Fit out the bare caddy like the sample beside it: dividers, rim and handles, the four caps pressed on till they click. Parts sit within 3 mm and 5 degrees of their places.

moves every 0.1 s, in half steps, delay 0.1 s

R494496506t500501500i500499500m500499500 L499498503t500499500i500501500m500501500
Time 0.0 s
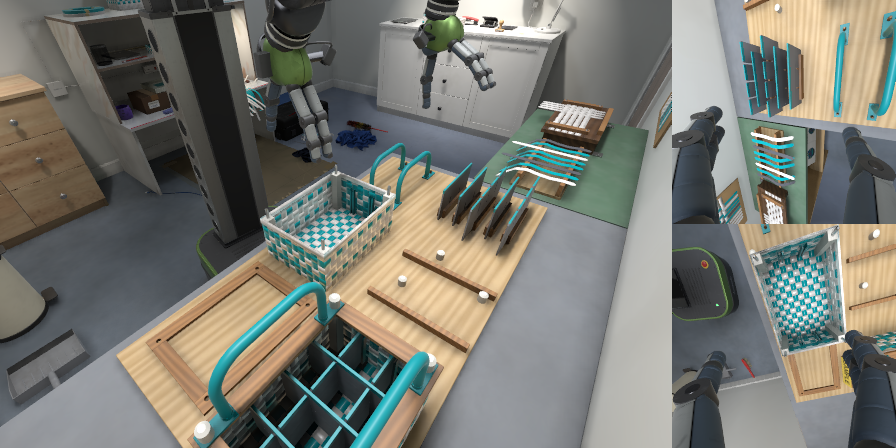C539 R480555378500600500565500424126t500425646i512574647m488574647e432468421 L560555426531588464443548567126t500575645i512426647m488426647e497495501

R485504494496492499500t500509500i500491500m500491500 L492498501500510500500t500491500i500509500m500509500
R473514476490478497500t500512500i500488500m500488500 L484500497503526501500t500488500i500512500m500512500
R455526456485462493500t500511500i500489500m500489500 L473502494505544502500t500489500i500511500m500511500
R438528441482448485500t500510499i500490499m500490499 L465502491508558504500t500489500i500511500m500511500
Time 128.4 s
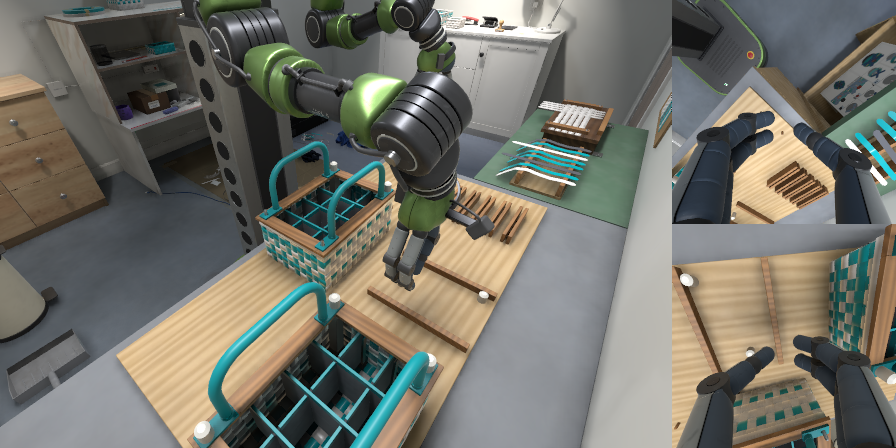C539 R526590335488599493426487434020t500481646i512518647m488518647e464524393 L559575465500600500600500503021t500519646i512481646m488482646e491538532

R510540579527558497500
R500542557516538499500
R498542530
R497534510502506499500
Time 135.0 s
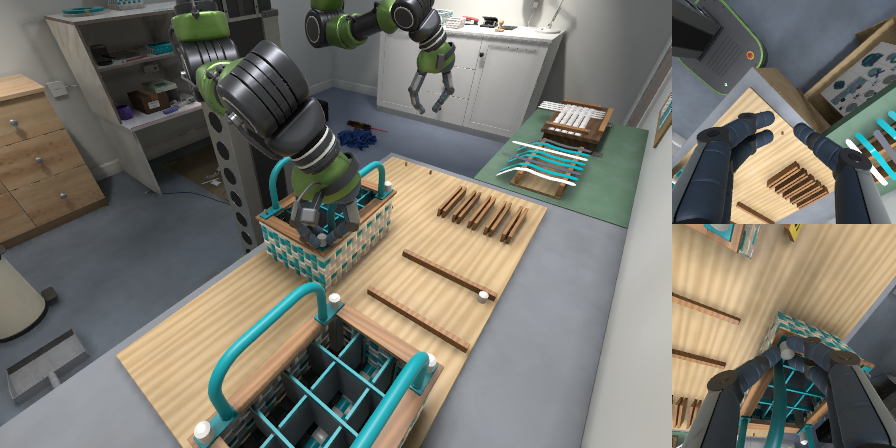C539 R493582345493599514402491515005t500489646i512511647m488511647e440538416 L559575465500600500600500503021t500519646i512481646m488482646e491538532

Rt500502499i500498499m500498499
Rt500501500i500500501m500500501
Rt500498500i500502500m500502500
Rt500497500i500503500m500503500
Rt500496499i500504499m500504499
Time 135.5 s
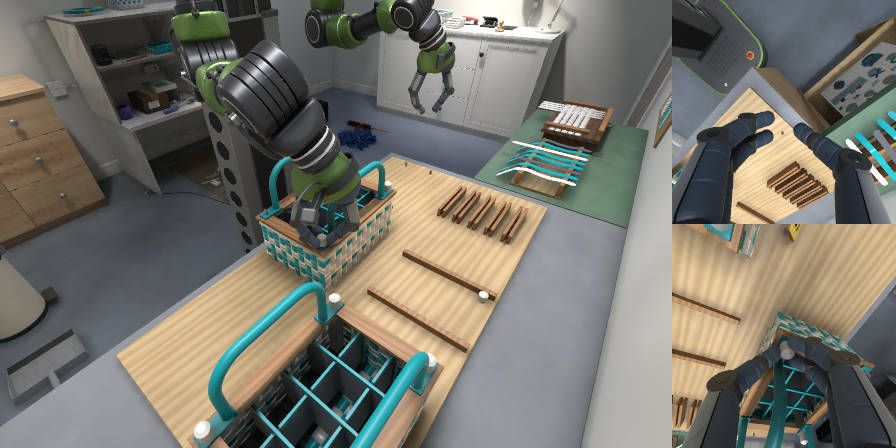C539 R493582345493599514402491515008t500487646i512513647m488512647e440538416 L559576465500600500600500503021t500519646i512481646m488482646e491538532

Rt500492500i500508500m500508500
Rt500494500m500506500
Ri500503500m500504500
Rm500501500
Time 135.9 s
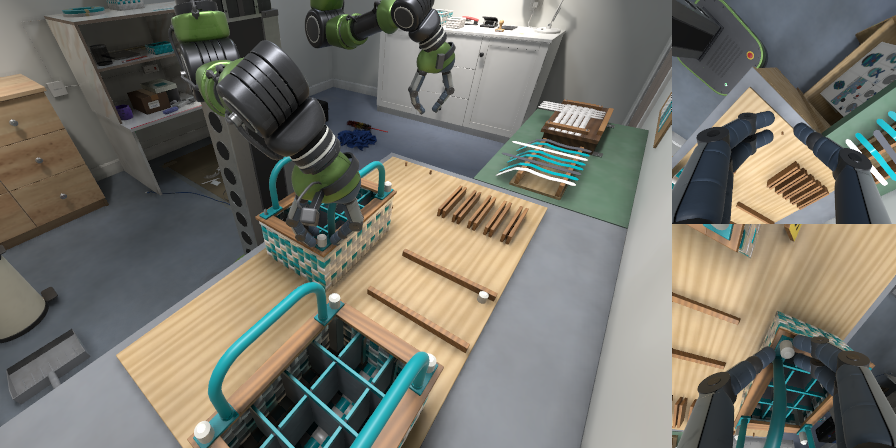C539 R493582345493599514402491515022t500480646i512519647m488519647e440538416 L559576465500600500600500503021t500519646i512481646m488482646e491538532

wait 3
R501492502
R501482502
R496474501501502497500
R489470504499502492500
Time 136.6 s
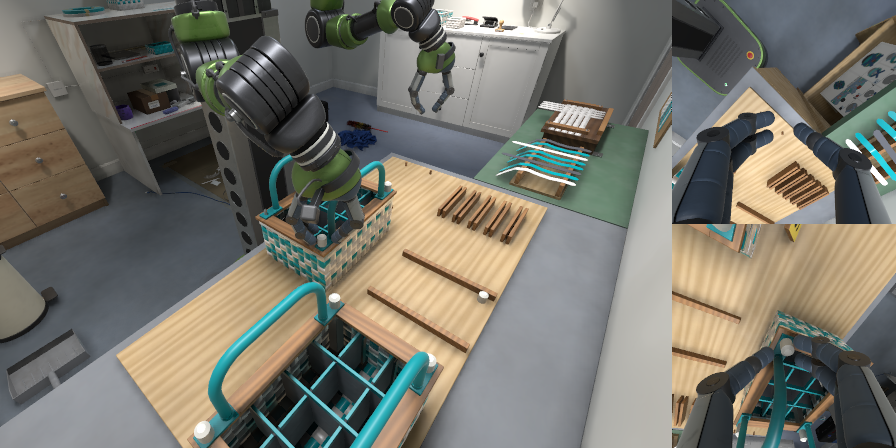C539 R493580346493599514402491515022t500480646i512519647m488519647e440538416 L559575465500600500600500503021t500519646i512481646m488482646e491538532

R479476505497502484500
R467486507495500474500
R465496508495502474500
R470502506497502478500
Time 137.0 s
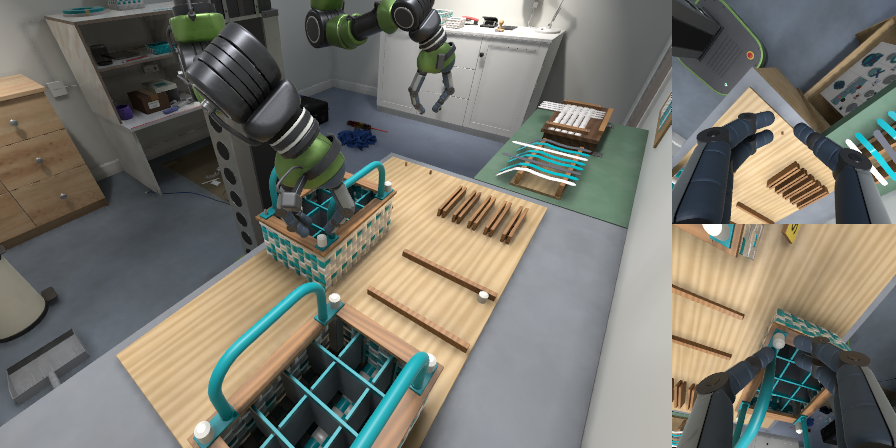C539 R488577346506599512401504516022t500480646i512519647m488519647e436539421 L559575465500600500600500503021t500519646i512481646m488482646e491538532

R482502504497502486500
hold
hold
R499500503
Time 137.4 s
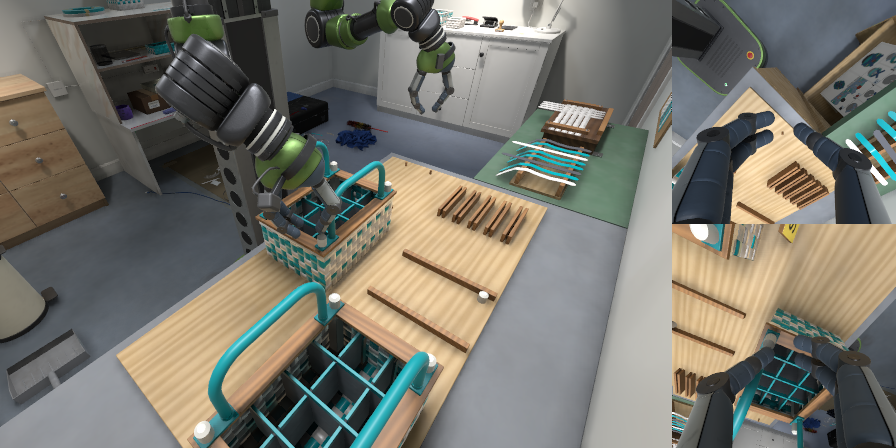C539 R486577346512599511402510517022t500480646i512519647m488519647e434539424 L559576465500600500600500503021t500519646i512481646m488482646e491538532

R499500503
hold
hold
R498504501
R498510501
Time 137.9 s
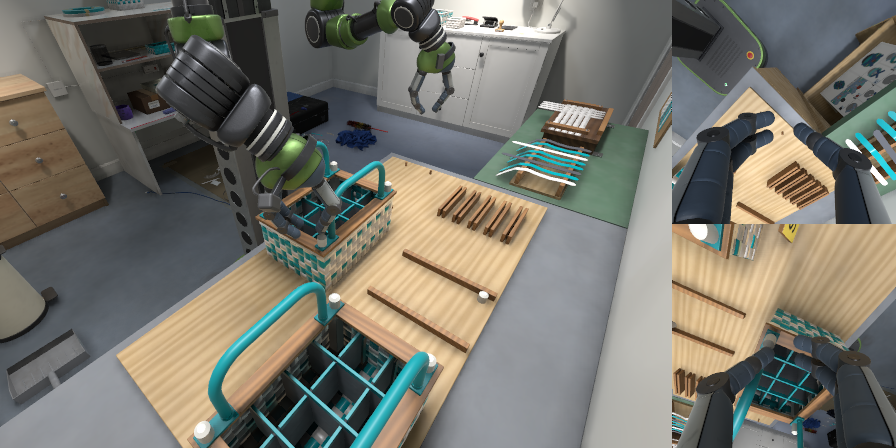C539 R486577347512599511402510517022t500480646i512519647m488519647e434539424 L559575465500600500600500503021t500519646i512481646m488482646e491538532

R499516503
R498518505
R496524508
R494530508
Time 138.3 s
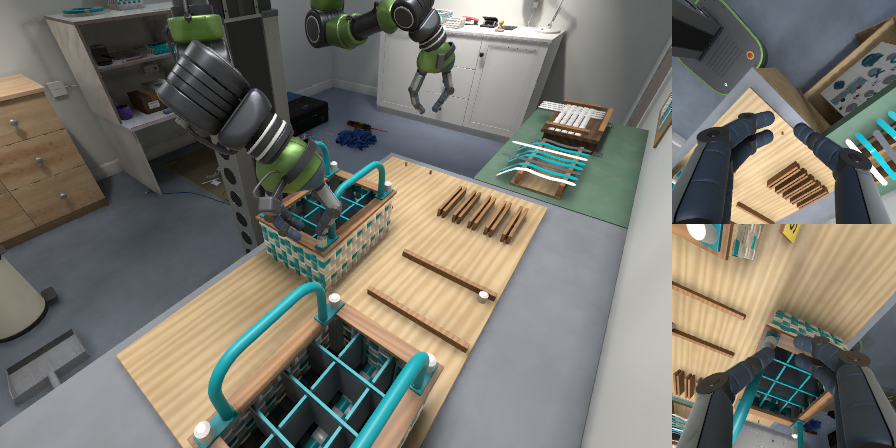C539 R486578346513599510402511517021t500481645i512519647m488519647e434539424 L559575465500600500600500503021t500519646i512481646m488482646e491538532

R492534509
R491538511
R491542511
R491544511t500500502
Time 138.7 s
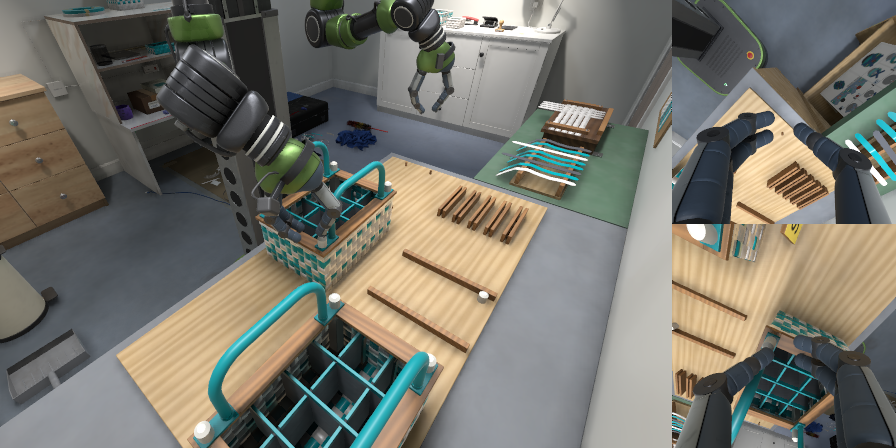C539 R486579346515599509402513516022t500480644i512519647m488519647e434539425 L559575465500600500600500503021t500519646i512481646m488482646e491538532

R493544511
R493544511
Rt500501503
hold
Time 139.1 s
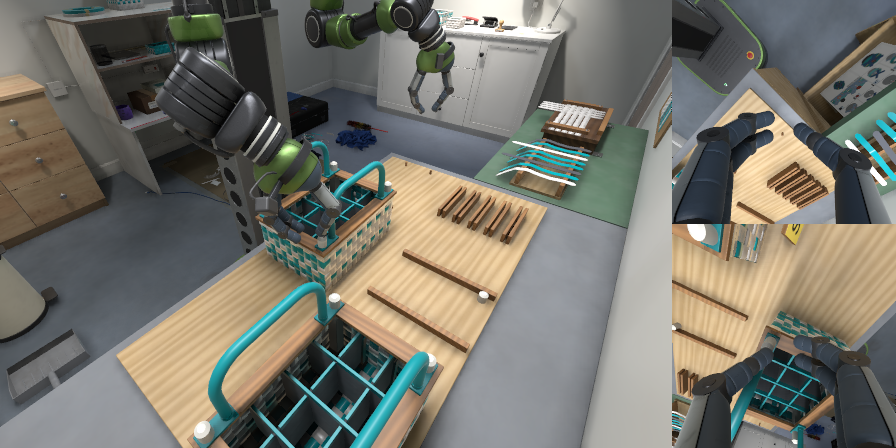C539 R486579346516598507403515517022t500480644i512519647m488519647e433539425 L559576466500600500600500503021t500519646i512481646m488482646e491538532

hold
R494534508t500501504
R496522508
R499512504t500502503
R501504502507498508500
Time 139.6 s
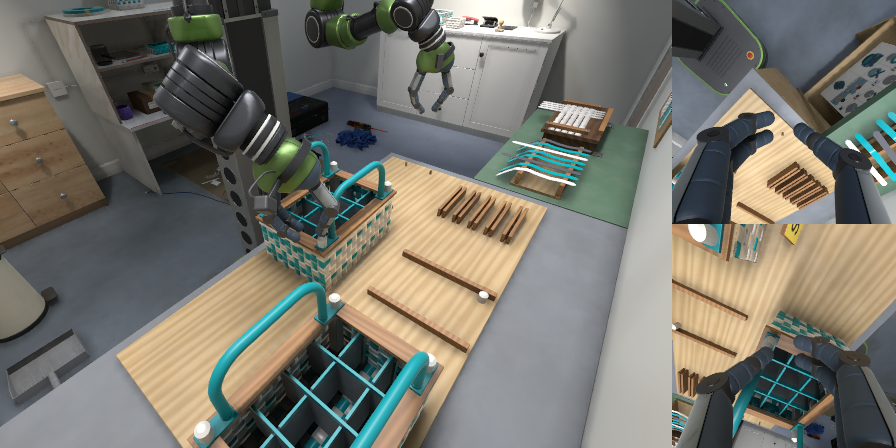C539 R486579346515598508402514517022t500480647i512519647m488519647e434540425 L559576465500600500600500503021t500519646i512481646m488482646e491539532

R501496502
R501486502
R501468502t500501500
R502452499t500500499
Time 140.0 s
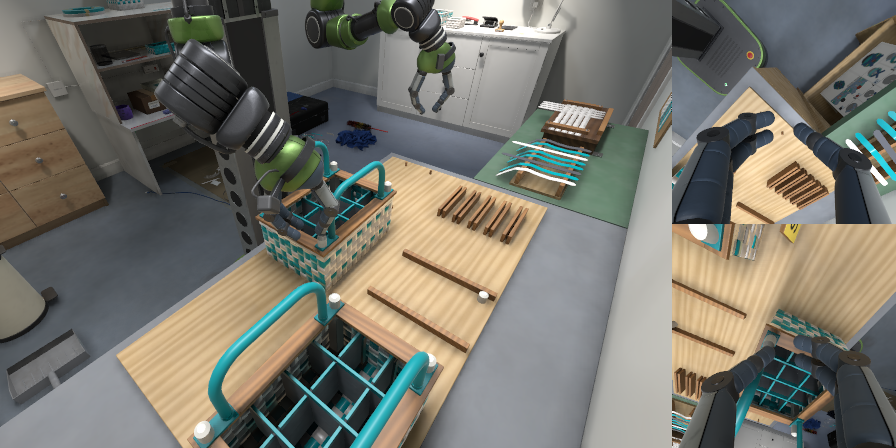C539 R486576346513599511402511516020t500481648i512519647m488519647e434539423 L559575465500600500600500503021t500519646i512481646m488482646e491539532

R513454487499500503500t500499498
R531470473498502505500
R559494455497504510500
R582514443496508512500
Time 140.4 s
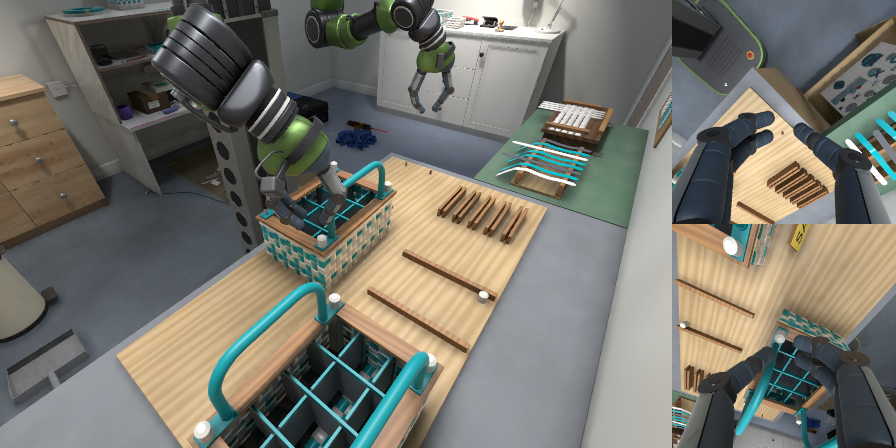C539 R491571342510599510402508517021t500481646i512519647m488519647e437538417 L559575465500600500600500503021t500519646i512481646m488482646e491539532

R601530444498512511500
R611536454498516511500
R619536470499516509500
R621534484498518507500
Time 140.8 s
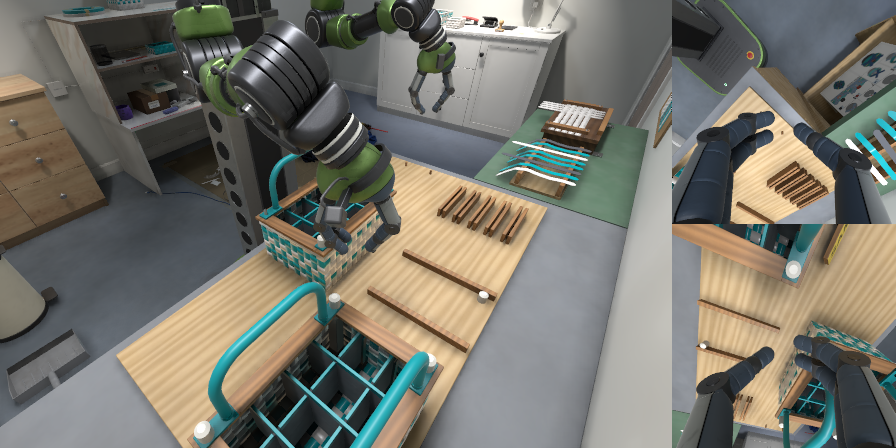C539 R507576333504600509403502524021t500481646i512519647m488519647e444535408 L559575465500600500600500503021t500519646i512481646m488482646e491539532

R624530498499516504500
R627528505499516503500
R627526514497512499500
R626524516497510497500
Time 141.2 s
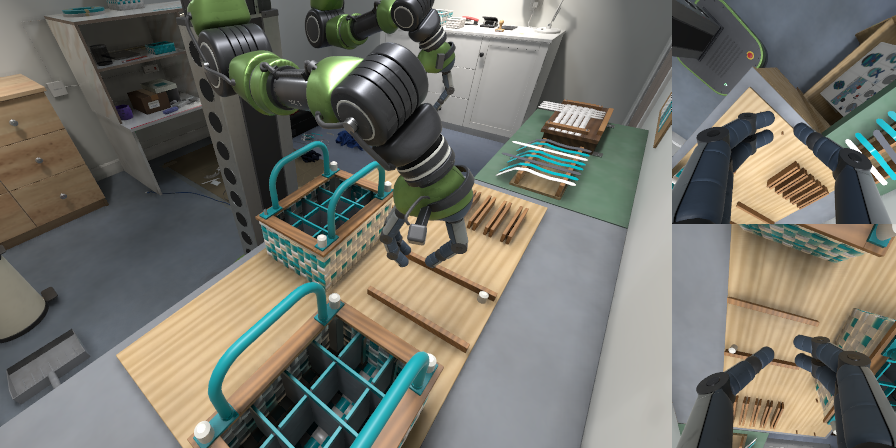C539 R532582333501600508406498534021t500480646i512519647m488519647e459529400 L559575465500600500600500503021t500519646i512481646m488482646e491538532

R622522516
R614520512494502496500
R595518506494498496500
R570514501494496496500
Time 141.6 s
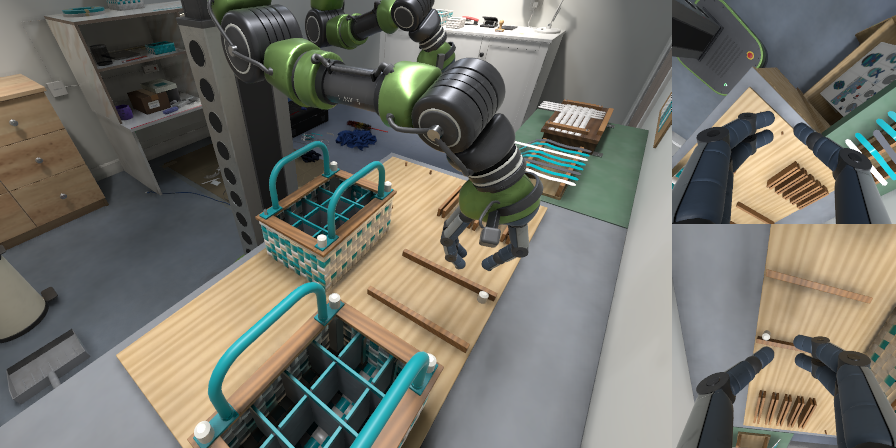C539 R553586335503600506407500536021t500480646i512519647m488519647e471522396 L559575465500600500600500503021t500519646i512481646m488482646e491538532

R540508499
hold
hold
hold
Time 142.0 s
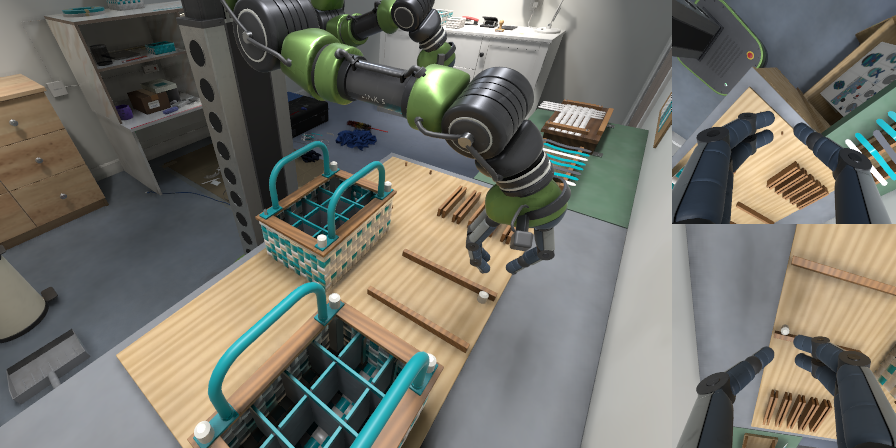C539 R558587335504600505406502534021t500480646i512519647m488519647e475519395 L559575465500600500600500503021t500519646i512481646m488482646e491538532

L498500501
R498508501e501510497 L498510501e503512497
R498526501e502526499 L498526501e503528497
R499544503e502542499 L499544503e501544497
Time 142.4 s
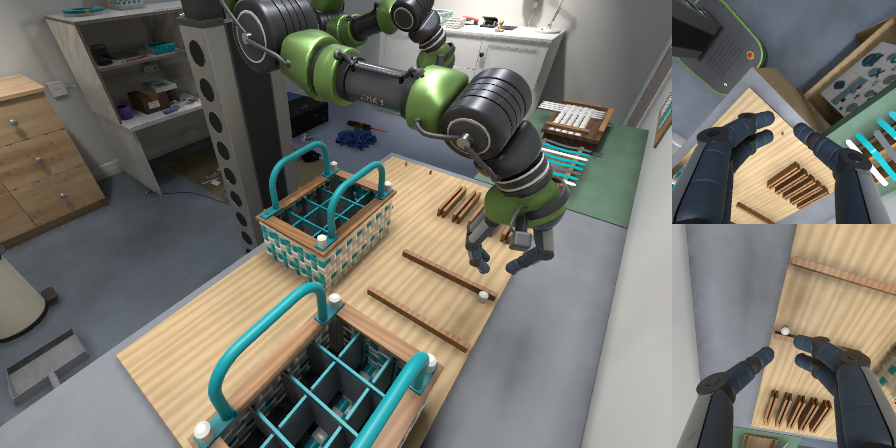C539 R558588335504600505406502534021t500480646i512519647m488519647e475519395 L559577465500600500600500503021t500519646i512481646m488482646e491539532

R499550503e502550499 L499552503e501550497
R499546503e502552499 L499548503e503552497
R498534501e502538499 L498536501e503540497
hold
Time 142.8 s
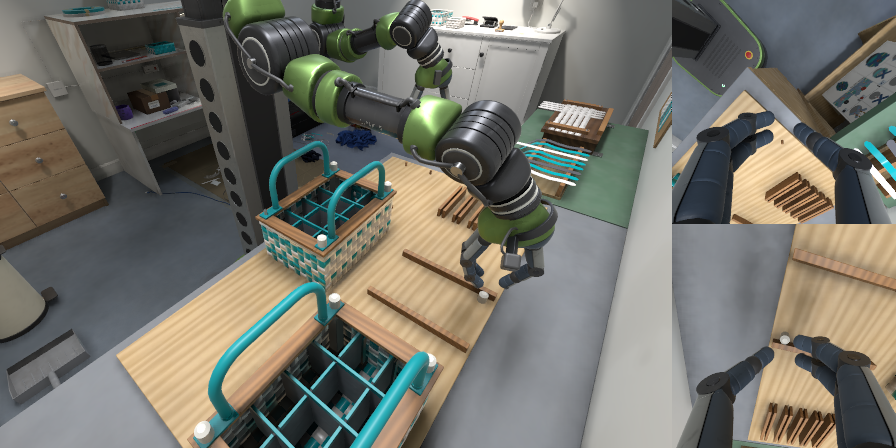C539 R558597335504600505406502534021t500480646i512519647m488519647e475528395 L559585465500600500600500503021t500519646i512481646m488482646e491547533

hold
hold
hold
hold
R498516501499498498500
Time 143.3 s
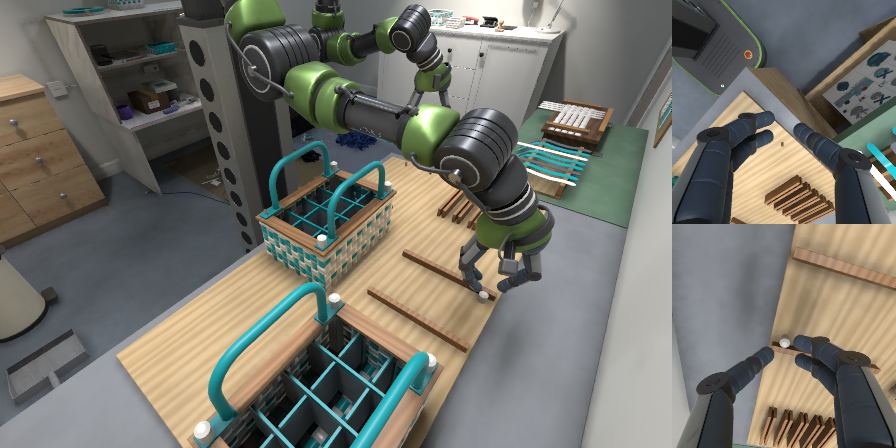C539 R558598335504600505406502534021t500480646i512519647m488519647e475530395 L559587465500600500600500503021t500519646i512481646m488482646e491550532

R498532501
R498544501
R498542501
R499534503
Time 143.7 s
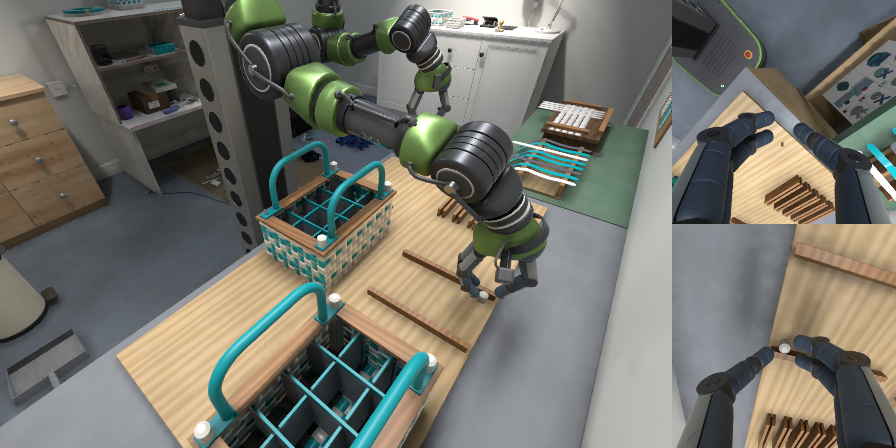C539 R558603335505600505406503534021t500480646i512519647m488519647e475530394 L559587465500600500600500503021t500519646i512481646m488482646e491550532

R499524503
R499514503
R499506503
hold
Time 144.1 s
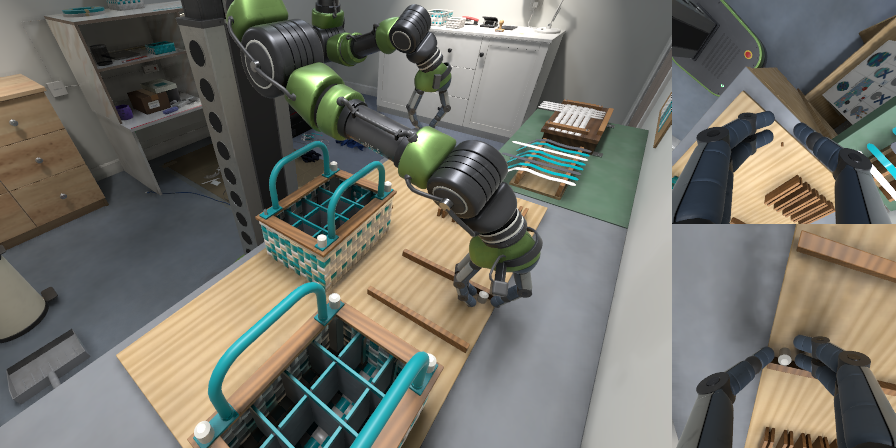C539 R558608335505600505406503534021t500480646i512519647m488519647e477528393 L559587465500600500600500503021t500519646i512481646m488482646e491550532

R499500503
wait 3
Rt500505500i500496500m500495500
Rt500506500i500495500m500494500
hold
Rt500506499i500495500m500494499
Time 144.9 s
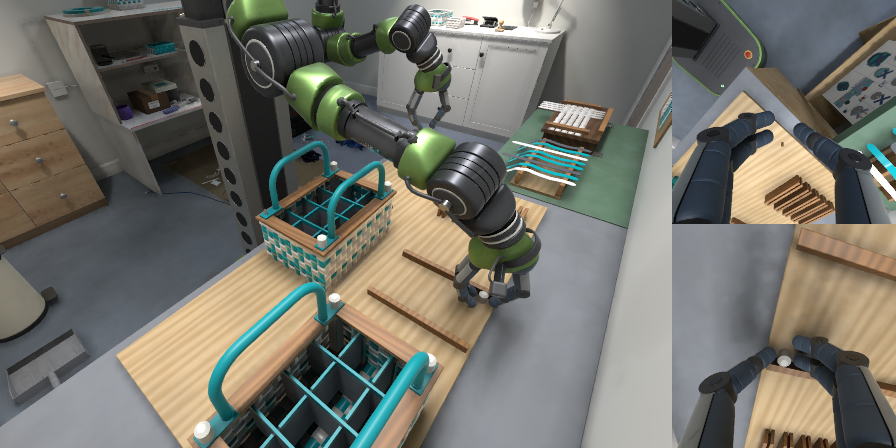C539 R558609335505600505406503534016t500484646i512517646m488516647e477528393 L559587465500600500600500503021t500519646i512481646m488482646e491550532

Rt500506499i500495500m500494499
Rt500501499m500499499
Ri500495500
Rt500499500i500495500m500499499
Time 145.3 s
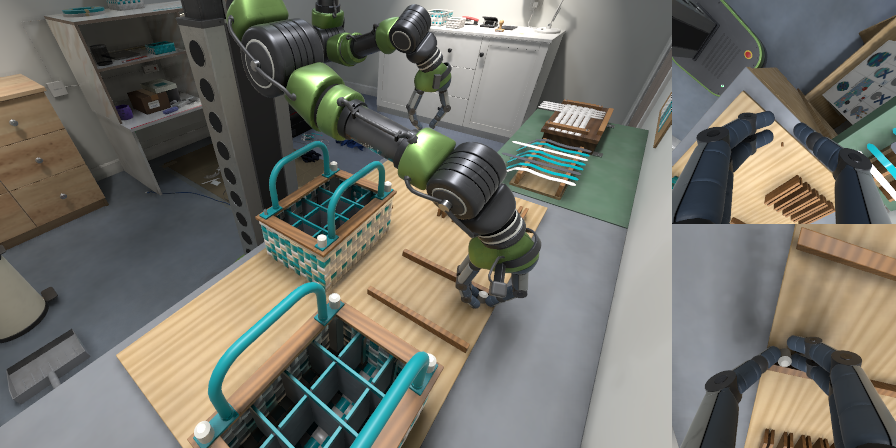C539 R558609335505600505406503534008t500488646i512511646m488514647e477528393 L559587465500600500600500503021t500519646i512481646m488482646e491550532

hold
Ri500495500m500499500
Rt500503499i500500499m500498499
Rt500505498i500500499m500496499
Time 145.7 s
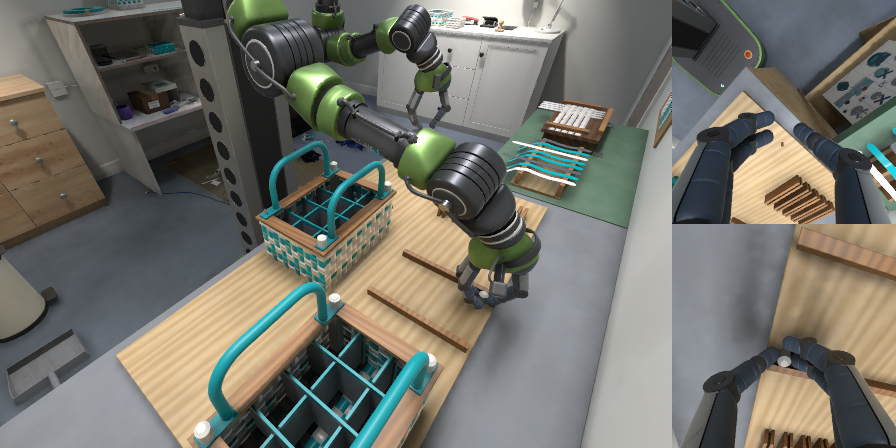C539 R558609335505600505406503534007t500486646i512507646m488514647e477528393 L559587465500600500600500503021t500519646i512481646m488482646e491550532

Ri500500499
Ri500498500m500495499
Rt500502500i500499500m500496499
hold
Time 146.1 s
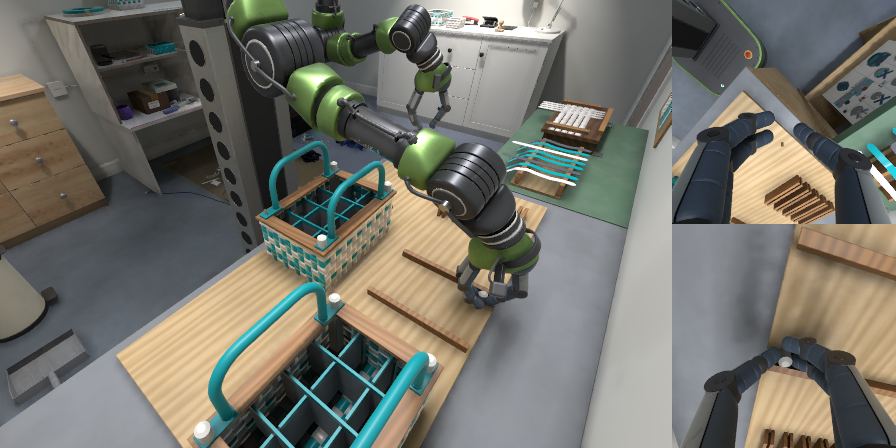C539 R558609335505600505406503534005t500488645i512506646m488514647e477528393 L559587465500600500600500503021t500519646i512481646m488482646e491550532

hold
Rt500502499
hold
R498496501
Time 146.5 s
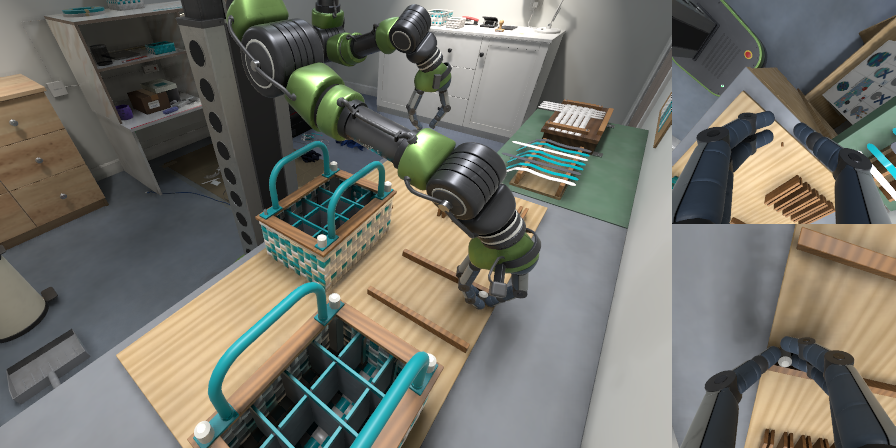C539 R558609335505600505406503534004t500488645i512505646m488514647e477528393 L559587465500600500600500503021t500519646i512481646m488482646e491550532

R498494501
R492494496
R487494494
R480496490
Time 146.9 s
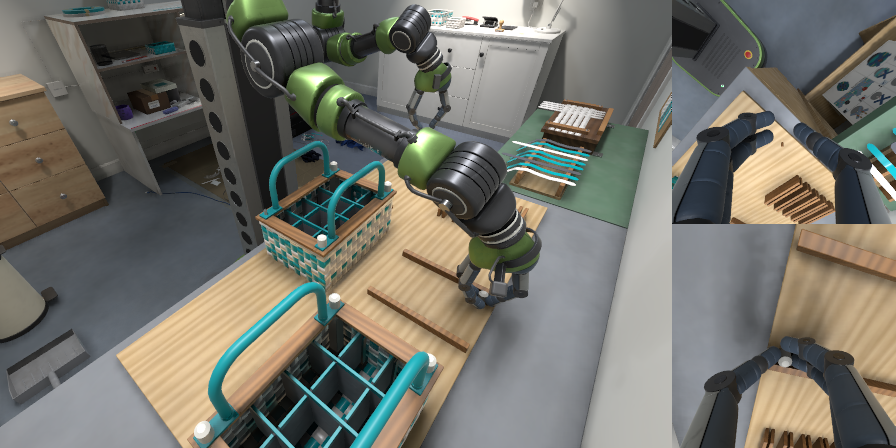C539 R558608334505600505406503534004t500488645i512505646m488514647e476529393 L559587465500600500600500503021t500519646i512481646m488482646e491550532

R479496488
R480500490
R485502493
R490502497
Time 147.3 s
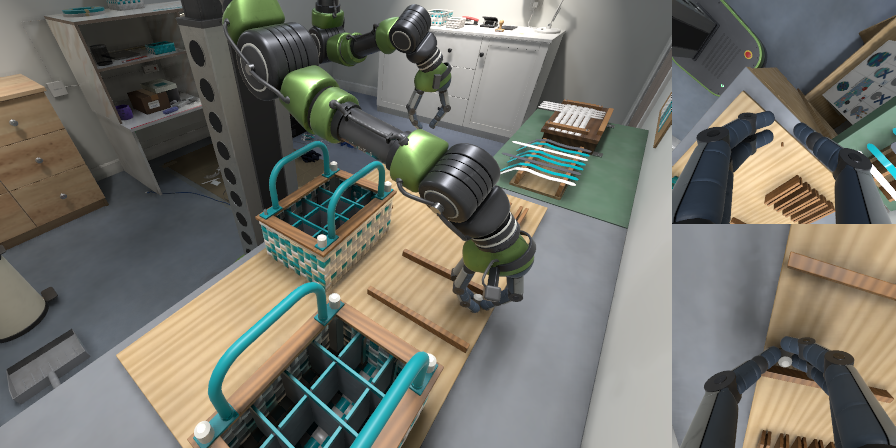C539 R555608332505600505406503534004t500488645i512505646m488514647e474529393 L559587465500600500600500503021t500519646i512481646m488482646e491550532

hold
R498500501
hold
hold
hold
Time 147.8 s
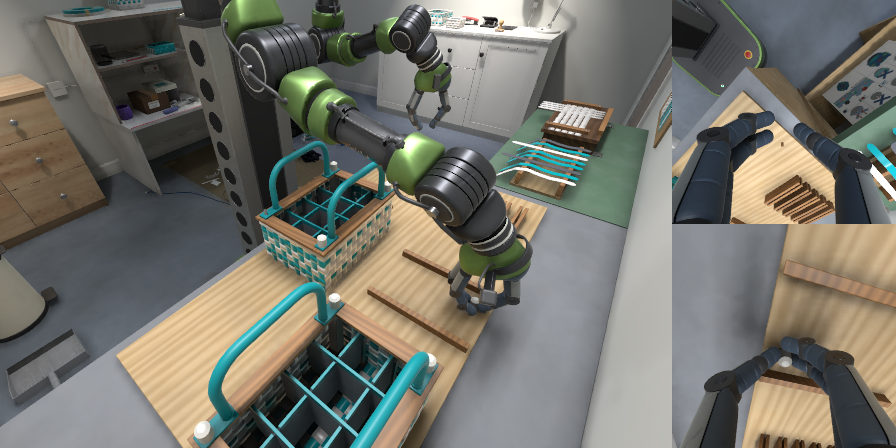C539 R554609332505600505406503534004t500488645i512505646m488514647e474529392 L559587465500600500600500503021t500519646i512481646m488482646e491550532

Rt500501500
Rm500499500
Rt500499500i500501500m500501500
Rt500498500i500503500m500502500
Rt500496500i500504500m500504500
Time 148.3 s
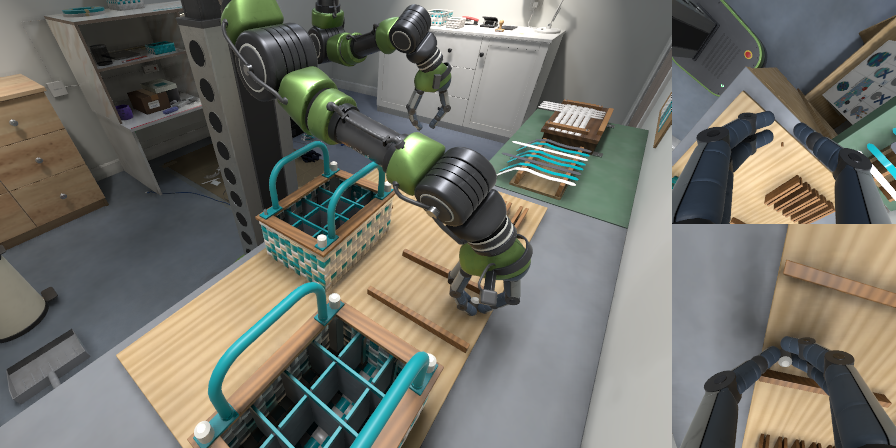C539 R554609332505600505406503534006t500487645i512505646m488515647e474529392 L559587465500600500600500503021t500519646i512481646m488482646e491550532

Rt500495500i500505500m500505500
Rt500495500i500510501
Ri500509501m500502500
Ri500508501m500500499
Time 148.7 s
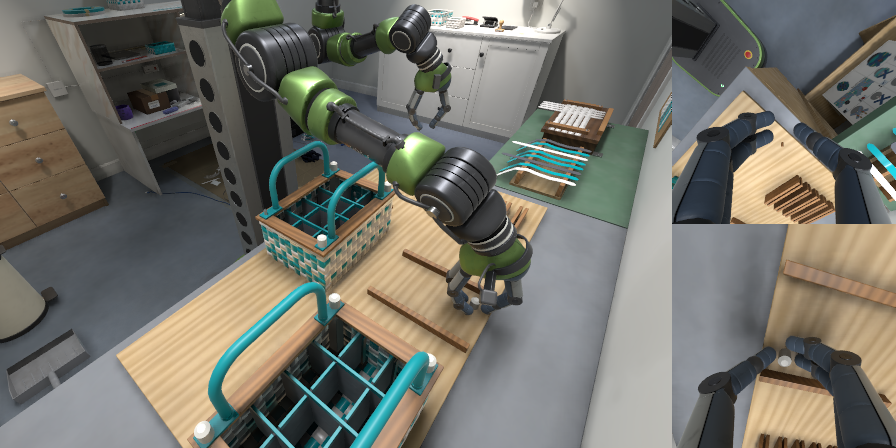C539 R554609332505600505406503534017t500482645i512512646m488519647e474529392 L559587465500600500600500503021t500519646i512481646m488482646e491550532

Rt500499500
hold
R499496504502498499500i500502500
R503496508506496498500i500502500
R505496509508494497500
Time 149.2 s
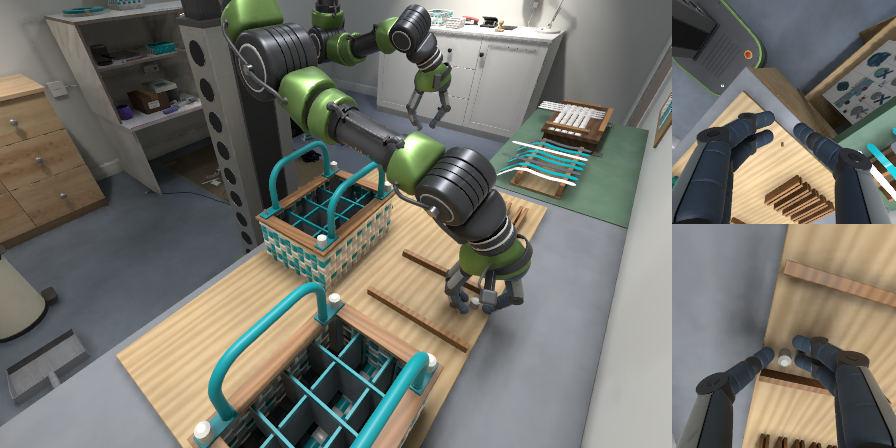C539 R554609332505600505406503533021t500481645i512518646m488519646e474529392 L559587465500600500600500503021t500519646i512481646m488482646e491550532

R505496509509494497500
Ri500499500
R501496504i500499500
hold
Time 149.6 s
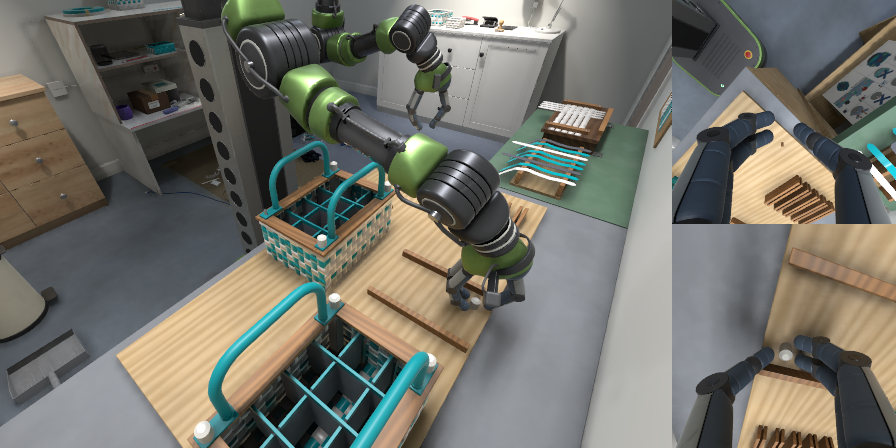C539 R555608333506599510405503530021t500481645i512519646m488519646e475528391 L559587465500600500600500503021t500519646i512481646m488482646e491550532

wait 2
Rt500504500i500496500m500497500
Rt500505500m500496500
Ri500496500m500496500
Rt500505500i500495500m500496500
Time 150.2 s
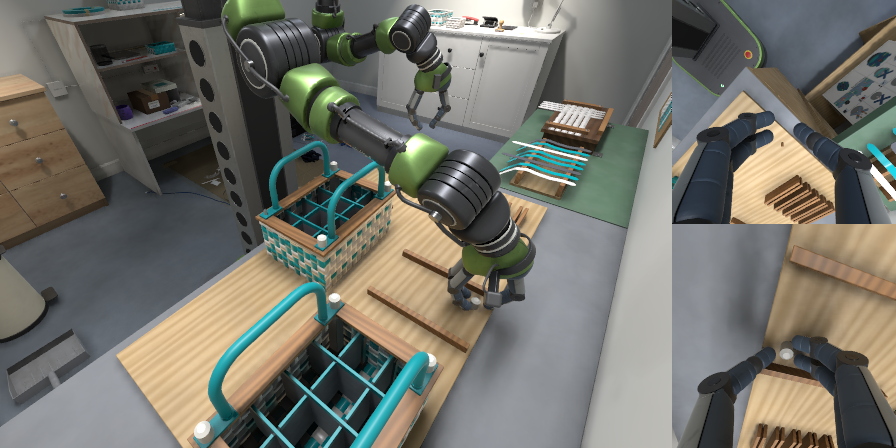C539 R555608333506599510405503530015t500484645i512515646m488516646e475528390 L559587465500600500600500503021t500519646i512481646m488482646e491550532

Rt500505500m500496500
Rt500505500i500495500m500496500
Rt500505500i500495500m500496500
Rt500501500i500499500m500499500
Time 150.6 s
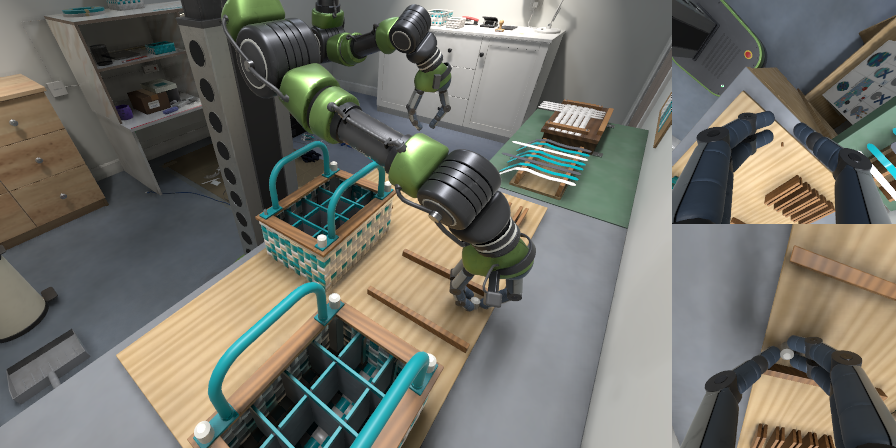C539 R555608333506599510405503530007t500488646i512512647m488513647e475528390 L559587465500600500600500503021t500519646i512481646m488482646e491550532

Rt500504498i500497499m500497499
Ri500497498
R499496503t500506497i500495498m500496498
R499478503
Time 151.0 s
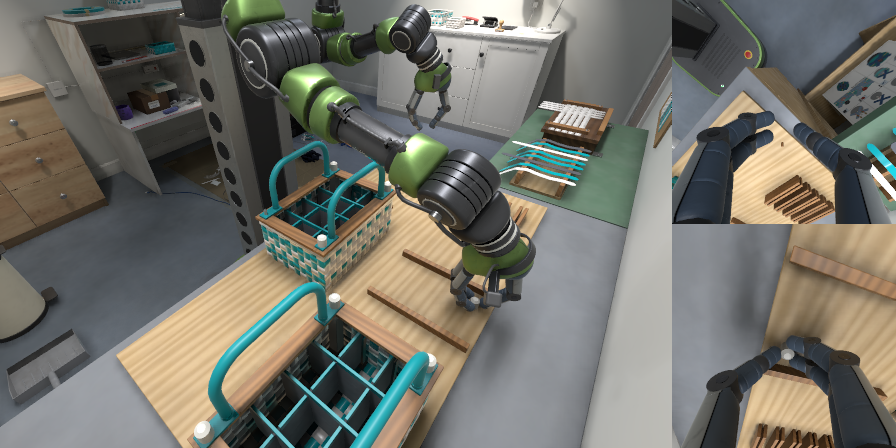C539 R555608333506599510405503530005t500489645i512511647m488512647e475528390 L559587465500600500600500503021t500519646i512481646m488482646e491550532

R497458503m500496499
R493434504t500505499
R484422508499498498500
R454422514497492499500
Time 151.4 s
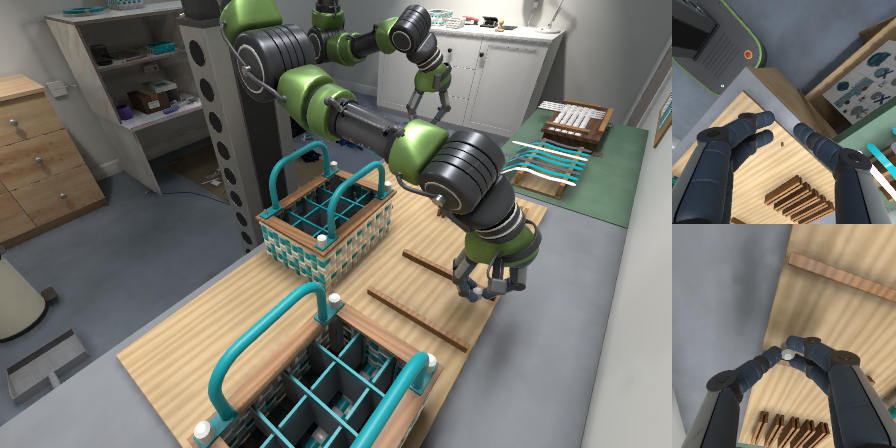C539 R555601334506599510405503530005t500490645i512511647m488512647e474530392 L559587465500600500600500503021t500519646i512481646m488482646e491550532

R421432516496488501500
R391450508496486501500
R376462496499486503500
R368468484501488502500
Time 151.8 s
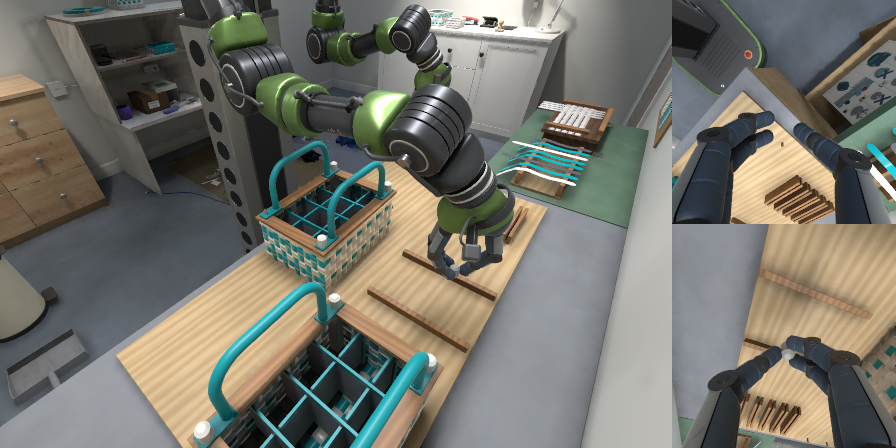C539 R538589335506600508403504523005t500490646i512511647m488512647e461539399 L559587465500600500600500503021t500519646i512481646m488482646e491550532

R367468482503488503500
R368464484503490503500
R370458491503492503500
R370452504503494503500
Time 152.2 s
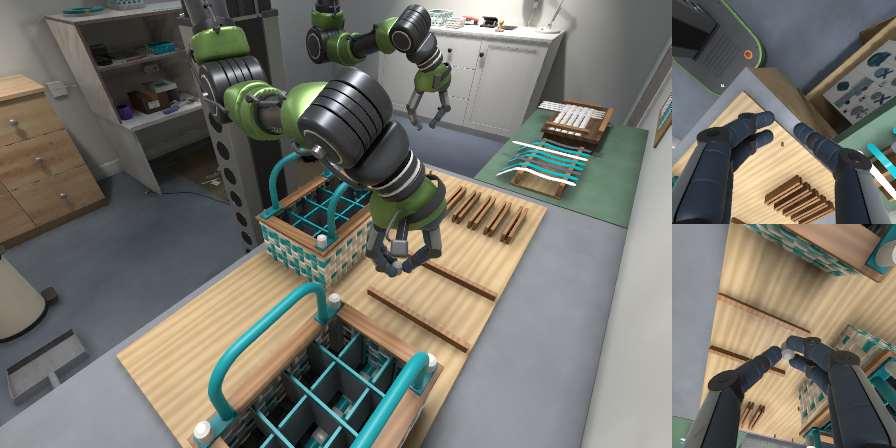C539 R518584332504599509402503517005t500490646i512511647m488512647e453542401 L559587465500600500600500503021t500519646i512481646m488482646e491550532

R373450518504494505500
R377450536
R382452551504498505500
R388460568
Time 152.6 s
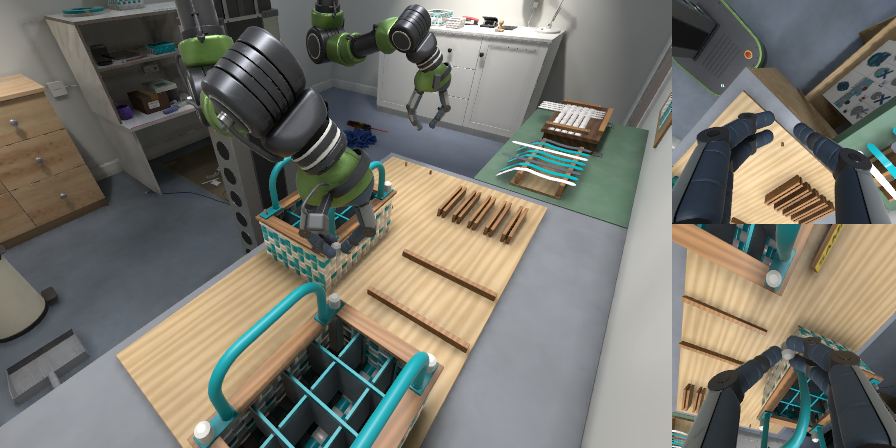C539 R493574336502599511401501514005t500490646i512511647m488512647e442547408 L559587465500600500600500503021t500519646i512481646m488482646e491550532

R394466580503498503500
R401478595
R410490602
R421510603501500502500
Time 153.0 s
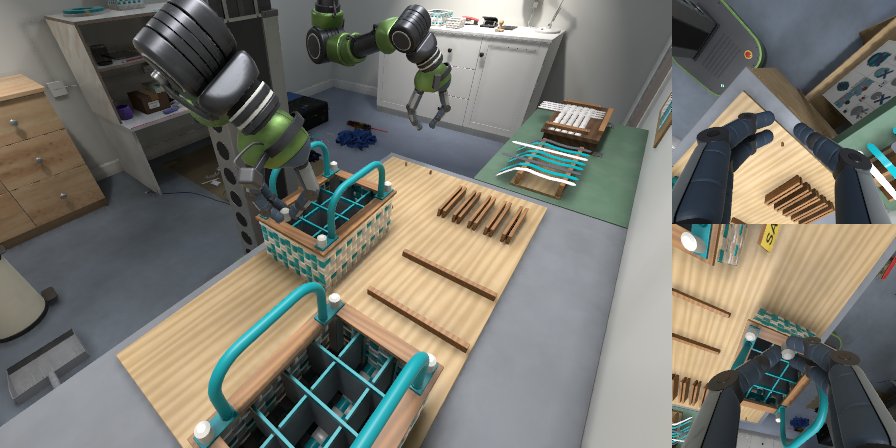C539 R475569352501599511401500514005t500490646i512511647m488512647e434550422 L559587465500600500600500503021t500519646i512481646m488482646e491550532

R434528597
R456538568
R477540537
R492532513
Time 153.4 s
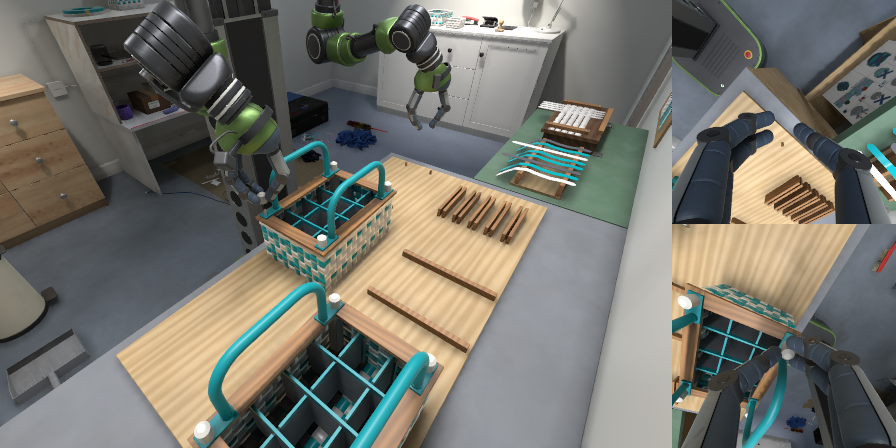C539 R466575365501599511401499514005t500490646i512511647m488512647e430551439 L559587465500600500600500503021t500519646i512481646m488482646e491550532

R498522505
R499512503
Ri500496499m500495498
L499498503
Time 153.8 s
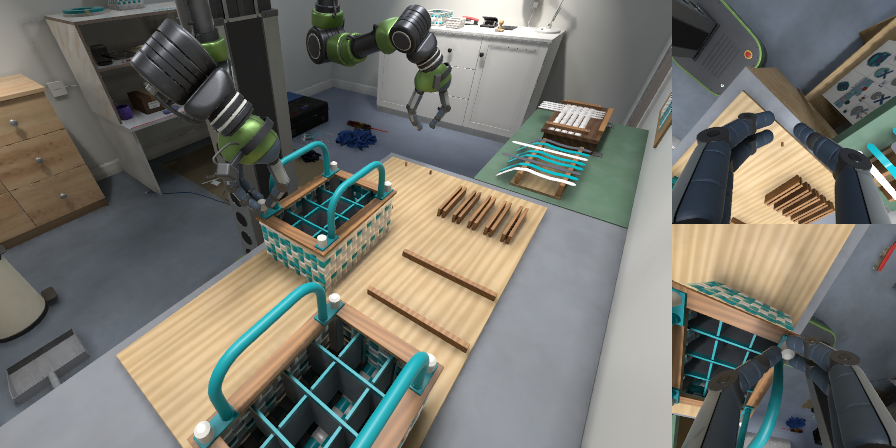C539 R466578365501599512401499514005t500490646i512511647m488512647e429551440 L559587465500600500600500503021t500519646i512481646m488482646e491550532

hold
hold
R499502504
R500502506
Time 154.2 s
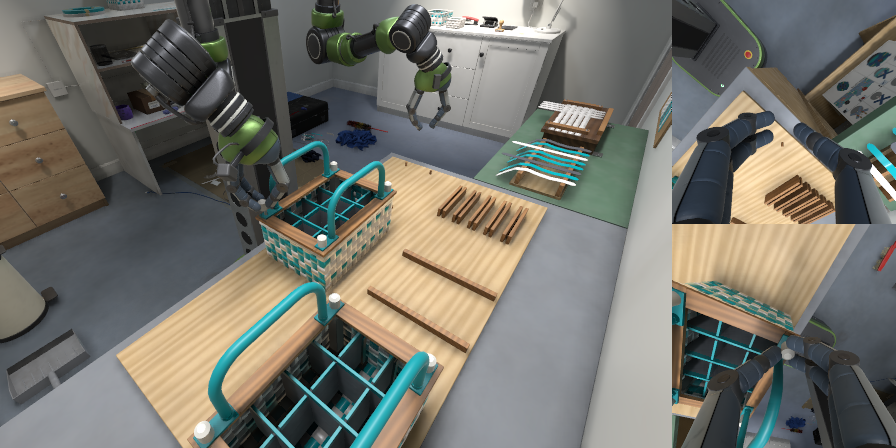C539 R466578365501599512401499514005t500490646i512511647m488512647e429551440 L559587465500600500600500503021t500519646i512481646m488482646e491550532

R501504508
R500504506
R500504506
R500506506
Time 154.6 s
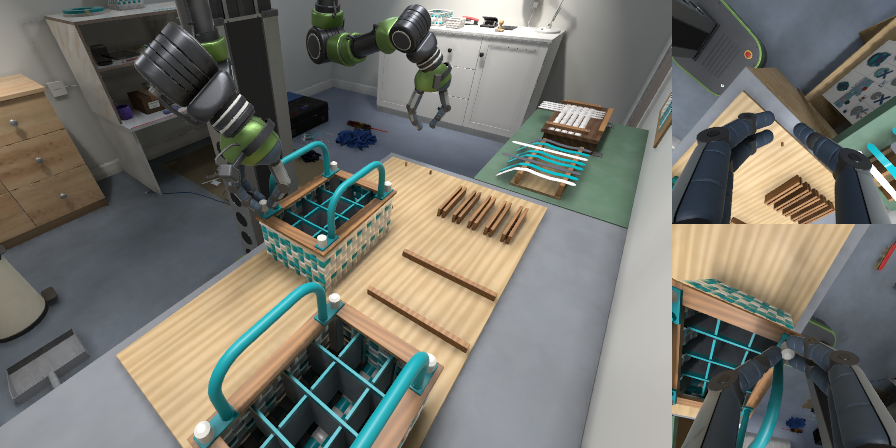C539 R466579366501599512401499514005t500490646i512511647m488512647e429551441 L559587465500600500600500503021t500519646i512481646m488482646e491550532

R500506506
R500506506
R499506504
R499508503
